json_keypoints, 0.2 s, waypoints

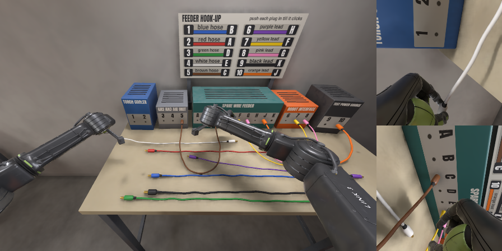R 632 -199 84, 1 -71 -71, 100 0 1, 14, tips 16 26 124, 15 67 125, 6 43 74, -10 41 66, -22 39 59. L 630 431 67, 15 69 -70, -98 20 -1, 4, tips 15 -34 124, 16 -60 125, 7 -45 63, -10 -42 56, -22 -42 51. Base. Camera 110 3 517, 79 1 -62, 1 -100 0
{"right": {"points": [631.1, -113.8, 168.4, 614.8, -198.6, 83.4, 648.6, -198.6, 83.7], "thumb": [15.6, 26.3, 124.0], "index": [15.1, 67.2, 125.2], "middle": [6.5, 43.0, 74.1], "ring": [-10.0, 40.7, 65.8], "little": [-21.6, 38.8, 59.4]}, "left": {"points": [611.8, 348.3, 151.8, 618.4, 433.9, 67.1, 641.5, 429.0, 67.3], "thumb": [14.7, -33.9, 124.1], "index": [15.9, -59.7, 125.2], "middle": [6.6, -45.3, 62.8], "ring": [-10.1, -42.2, 56.1], "little": [-21.7, -41.5, 50.9]}, "base": [0.0, 0.0, 0.000]}

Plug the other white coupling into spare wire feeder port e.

{"right": {"points": [626.3, -115.8, 148.3, 612.3, -201.1, 63.4, 645.9, -200.2, 63.6], "thumb": [15.3, 26.2, 124.3], "index": [15.0, 66.8, 125.2], "middle": [6.4, 43.2, 74.4], "ring": [-10.1, 40.8, 65.3], "little": [-21.3, 38.7, 59.5]}, "left": {"points": [611.9, 348.1, 152.0, 620.2, 433.3, 67.2, 639.8, 429.2, 67.4], "thumb": [15.9, -46.7, 120.1], "index": [17.7, -48.1, 121.1], "middle": [6.5, -45.4, 62.8], "ring": [-10.5, -41.7, 56.6], "little": [-21.0, -40.7, 51.6]}}
